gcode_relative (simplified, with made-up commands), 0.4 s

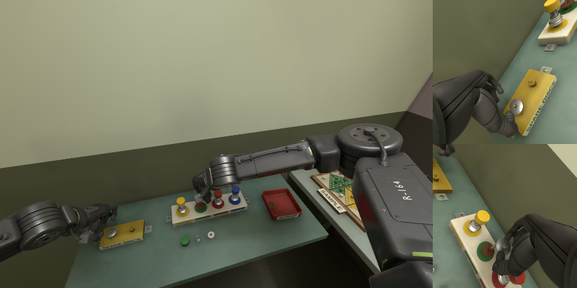R 512 -76 855, 0 0 -100, 92 38 0, 13, tips 14 20 91, 14 56 91, 5 37 55, -8 34 49, -18 35 44. L 504 218 817, 0 0 -100, -92 40 0, 23, tips 13 -14 90, 14 -64 92, 5 -37 62, -8 -34 55, -18 -33 50. Base. Camera 139 -23 1322, 79 -22 -56, -27 -96 0

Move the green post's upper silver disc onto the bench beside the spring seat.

T1 G91 G1 X-53.8 Y-33.6 Z-37.8 A0.0 B0.0 C0.0 S10.5
T1 M100 (middle) 0.0 0.0 1.2
T1 M100 (ring) 0.0 1.2 0.8
T2 G91 G1 X0.0 Y0.0 Z0.0 A0.0 B0.0 C0.0 S23.8
